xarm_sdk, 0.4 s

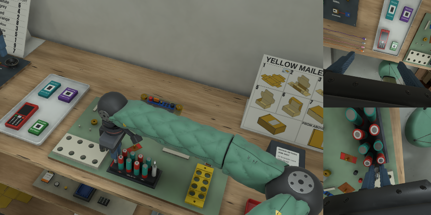R 681 5 880, 0 0 -100, -100 3 0, 13. L 748 477 1112, 0 0 -100, 0 -100 0, 110. Camera 122 -286 1689, 70 19 -69, 33 -94 7
right.set_servo_cartesian([680.6, 5.3, 880.3, -179.7, -0.1, -91.6])
right.set_gripper_position(99)
left.set_servo_cartesian([747.9, 476.9, 1112.2, 179.9, 0.1, 0.1])
left.set_gripper_position(850)

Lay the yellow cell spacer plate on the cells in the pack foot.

right.set_servo_cartesian([680.6, 5.2, 880.7, -179.7, -0.1, -91.6])
right.set_gripper_position(215)
left.set_servo_cartesian([747.9, 476.9, 1112.3, 179.9, 0.1, 0.0])
